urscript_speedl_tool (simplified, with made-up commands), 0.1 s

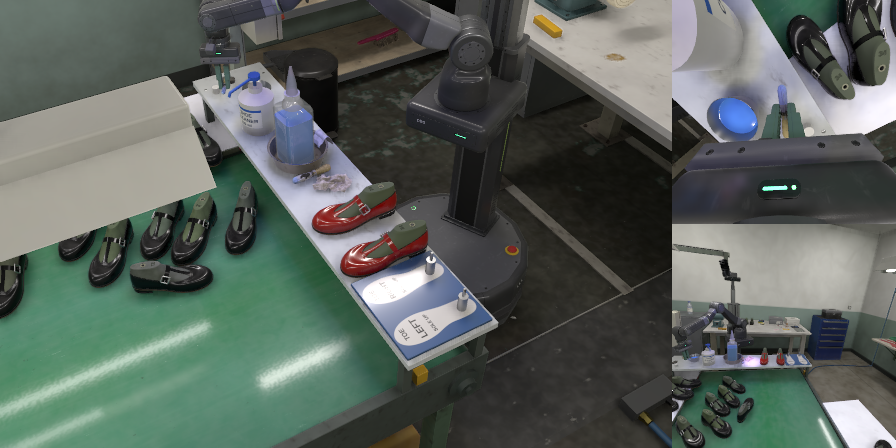R -341 1172 1835, 2 99 -14, -100 3 2, 9. Base. Camera 1243, -1 69 72, 100 1 0

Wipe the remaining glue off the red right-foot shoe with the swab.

speedl(in_tool([-0.026, -0.095, -0.079, 0.38, -0.17, 1.72]), a=5)
rq_move(255)
set_base([0.000, 0.000, 0.00])
